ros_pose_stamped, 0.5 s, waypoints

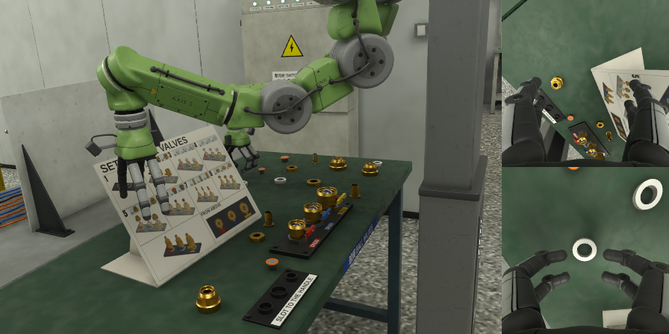R 589 -233 55, 0 0 -100, -98 18 0, 47, tips 19 -32 131, 18 31 130, -18 31 130, -18 -31 130. L 414 433 215, 0 0 -100, 86 -51 0, 126, tips 18 74 147, 18 -74 147, -18 -74 147, -18 74 147. Base. Camera -214 1085 532, 48 -83 -29, -88 -48 -8
right_pose: {position: {x: 0.5888, y: -0.2334, z: 0.0547}, orientation: {x: 0.640, y: -0.769, z: -0.001, w: 0.003}}
right_gripper: {position: 0.0469}
right_thumb: {thumb_x: 0.0185, thumb_y: -0.0316, thumb_z: 0.1313}
right_index: {index_x: 0.0184, index_y: 0.0314, index_z: 0.1305}
right_middle: {middle_x: -0.0184, middle_y: 0.0313, middle_z: 0.1302}
right_ring: {ring_x: -0.0184, ring_y: -0.0312, ring_z: 0.1305}
left_pose: {position: {x: 0.4137, y: 0.4328, z: 0.2146}, orientation: {x: 0.868, y: 0.496, z: 0.000, w: 0.001}}
left_gripper: {position: 0.1261}
left_thumb: {thumb_x: 0.0184, thumb_y: 0.0740, thumb_z: 0.1466}
left_index: {index_x: 0.0184, index_y: -0.0741, index_z: 0.1465}
left_middle: {middle_x: -0.0184, middle_y: -0.0741, middle_z: 0.1465}
left_ring: {ring_x: -0.0184, ring_y: 0.0741, ring_z: 0.1465}
base: {forward: 0.0000, left: 0.0000, turn_left: 0.000}

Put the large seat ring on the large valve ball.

right_pose: {position: {x: 0.5889, y: -0.2333, z: 0.0514}, orientation: {x: 0.640, y: -0.768, z: -0.001, w: 0.002}}
right_gripper: {position: 0.0473}
right_thumb: {thumb_x: 0.0185, thumb_y: -0.0314, thumb_z: 0.1309}
right_index: {index_x: 0.0184, index_y: 0.0322, index_z: 0.1307}
right_middle: {middle_x: -0.0184, middle_y: 0.0322, middle_z: 0.1305}
right_ring: {ring_x: -0.0184, ring_y: -0.0313, ring_z: 0.1300}
left_pose: {position: {x: 0.4141, y: 0.4328, z: 0.2145}, orientation: {x: 0.868, y: 0.496, z: 0.000, w: 0.000}}
base: {forward: 0.0001, left: 0.0000, turn_left: 0.000}
